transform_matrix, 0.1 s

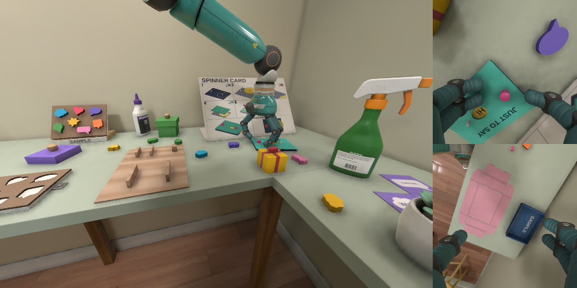R 364 -376 305, 0 0 -100, 100 3 0, 100, tips 0 -59 146, 12 58 146, -12 58 147. L 561 317 20, 0 0 -100, -4 100 0, 49, tips 0 32 133, 12 -34 137, -12 -34 138. Base. Head 49 23. Camera 156 70 198, 61 69 -39, 75 -66 0
right matrix: -0.028 1.000 0.000 0.364 1.000 0.028 0.001 -0.376 0.001 0.000 -1.000 0.305; gripper: 0.100; thumb: 0.000 -0.059 0.146; index: 0.012 0.058 0.146; middle: -0.012 0.058 0.147
left matrix: -0.999 -0.036 0.003 0.561 -0.036 0.999 0.000 0.317 -0.003 0.000 -1.000 0.020; gripper: 0.049; thumb: 0.000 0.032 0.133; index: 0.012 -0.034 0.137; middle: -0.012 -0.034 0.138
base: 0.000 0.000 0.000
head: 0.849 0.399

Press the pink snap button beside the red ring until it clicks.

right gripper: 0.101; index: 0.012 0.059 0.146
left matrix: -0.999 -0.036 -0.003 0.561 -0.036 0.999 -0.006 0.313 0.003 -0.006 -1.000 0.032; gripper: 0.068; thumb: 0.000 0.044 0.145; index: 0.012 -0.041 0.146; middle: -0.012 -0.040 0.146
